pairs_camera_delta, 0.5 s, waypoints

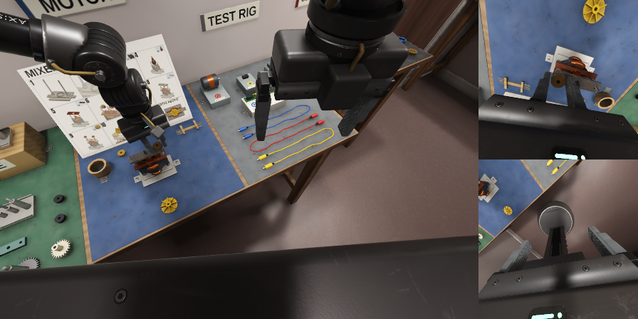R 90 -44 283, 0 53 85, 100 -6 4, 110. L -246 -43 609, 0 52 85, -85 45 -28, 30. Base. Camera 622, 0 -53 -85

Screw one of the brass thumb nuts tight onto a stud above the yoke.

R: position x=+0 y=+0 z=+0 | L: position x=+0 y=+0 z=+0 rotation rx=-0.1 ry=-26.4 rz=-42.7 grip=+3 | base forward=+0 left=+0 turn_left=+0.0
